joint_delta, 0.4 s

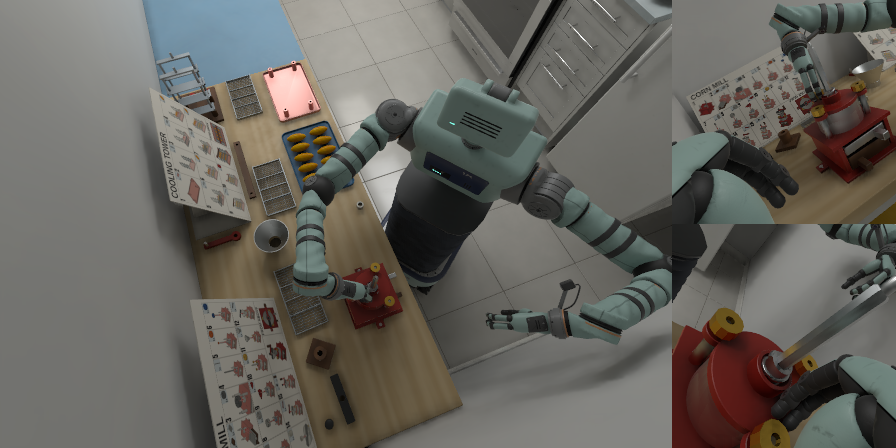R joints 91 33 -37 61 145 -124 -21, 586 -57 142, 0 1 -100, -40 92 1, 34, tips 13 16 104, 17 62 105, 4 63 105. L joints 15 87 19 119 140 -69 15, 440 271 180, -6 -42 -91, -75 62 -24, 32, tips 13 -17 105, 18 -61 106, 3 -62 105. Torso joints 148. Base. Camera 743 22 1047, -31 -24 -92, -55 83 -3

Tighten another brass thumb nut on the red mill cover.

R504499497496501497502496t500503500i500497500m500497500 L500500499500500500500501t501500500i500500500m500501500 B500500500
